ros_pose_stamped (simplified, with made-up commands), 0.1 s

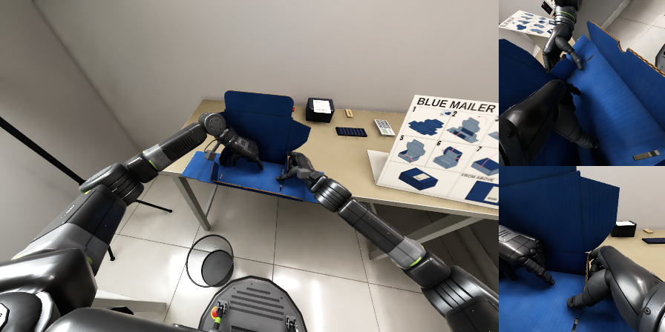R 545 -29 832, 32 68 -66, 94 -14 30, 60, tips 15 -2 125, 13 102 125, 6 44 75, -10 40 66, -22 40 59. L 543 101 814, 15 -1 -99, 1 100 -1, 69, tips 16 12 122, 16 -101 125, 6 -44 75, -10 -40 66, -21 -39 60. Base. Head 10 43. Camera 123 14 1310, 64 13 -76, 17 -98 -2
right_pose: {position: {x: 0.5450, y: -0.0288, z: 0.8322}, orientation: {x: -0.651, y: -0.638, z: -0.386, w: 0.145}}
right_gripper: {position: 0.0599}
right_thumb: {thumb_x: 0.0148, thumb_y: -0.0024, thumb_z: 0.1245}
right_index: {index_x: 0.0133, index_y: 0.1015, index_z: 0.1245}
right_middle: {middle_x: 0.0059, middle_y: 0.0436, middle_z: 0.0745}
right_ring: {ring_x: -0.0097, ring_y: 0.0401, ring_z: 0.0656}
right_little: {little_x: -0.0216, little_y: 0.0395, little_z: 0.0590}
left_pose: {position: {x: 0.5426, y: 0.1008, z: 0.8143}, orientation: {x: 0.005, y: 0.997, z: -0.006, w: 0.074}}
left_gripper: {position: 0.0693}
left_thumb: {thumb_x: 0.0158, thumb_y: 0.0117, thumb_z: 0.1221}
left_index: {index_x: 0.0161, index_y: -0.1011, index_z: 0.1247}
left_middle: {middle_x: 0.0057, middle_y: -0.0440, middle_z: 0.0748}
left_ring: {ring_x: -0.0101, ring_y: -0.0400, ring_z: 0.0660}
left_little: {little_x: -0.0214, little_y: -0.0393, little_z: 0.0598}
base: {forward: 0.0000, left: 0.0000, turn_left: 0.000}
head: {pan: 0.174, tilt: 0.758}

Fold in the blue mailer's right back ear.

right_pose: {position: {x: 0.5428, y: -0.0265, z: 0.8332}, orientation: {x: -0.647, y: -0.641, z: -0.387, w: 0.143}}
right_gripper: {position: 0.0704}
right_thumb: {thumb_x: 0.0149, thumb_y: -0.0103, thumb_z: 0.1235}
right_index: {index_x: 0.0173, index_y: 0.1063, index_z: 0.1231}
right_middle: {middle_x: 0.0059, middle_y: 0.0436, middle_z: 0.0741}
right_ring: {ring_x: -0.0097, ring_y: 0.0402, ring_z: 0.0649}
right_little: {little_x: -0.0214, little_y: 0.0395, little_z: 0.0591}
left_pose: {position: {x: 0.5427, y: 0.1031, z: 0.8027}, orientation: {x: 0.001, y: 0.998, z: 0.000, w: 0.068}}
left_gripper: {position: 0.0541}
left_thumb: {thumb_x: 0.0186, thumb_y: 0.0088, thumb_z: 0.1223}
left_index: {index_x: 0.0150, index_y: -0.0912, index_z: 0.1267}
left_middle: {middle_x: 0.0057, middle_y: -0.0440, middle_z: 0.0747}
left_ring: {ring_x: -0.0100, ring_y: -0.0397, ring_z: 0.0665}
left_little: {little_x: -0.0211, little_y: -0.0397, little_z: 0.0605}
head: {pan: 0.176, tilt: 0.758}
